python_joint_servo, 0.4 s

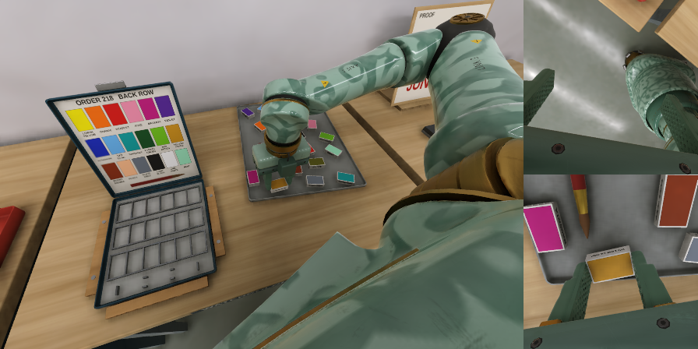R joints 110 66 -110 138 -125 96 65, 355 -257 36, -1 0 -100, -37 -93 1, 43. L joints 29 132 -17 131 148 -81 44, 324 403 193, 0 0 -100, 0 -100 0, 110. Torso joints 251. Base. Head -39 53. Camera 161 -47 437, 47 -38 -80, -63 -78 0
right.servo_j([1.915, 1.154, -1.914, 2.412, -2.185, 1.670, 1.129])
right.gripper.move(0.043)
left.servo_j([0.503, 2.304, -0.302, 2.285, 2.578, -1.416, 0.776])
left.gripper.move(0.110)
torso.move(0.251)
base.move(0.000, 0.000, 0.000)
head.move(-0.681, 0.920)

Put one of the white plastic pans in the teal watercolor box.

right.servo_j([2.011, 1.046, -1.891, 2.397, -2.081, 1.699, 0.981])
right.gripper.move(0.030)
left.servo_j([0.501, 2.304, -0.302, 2.286, 2.576, -1.415, 0.777])
head.move(-0.678, 0.920)
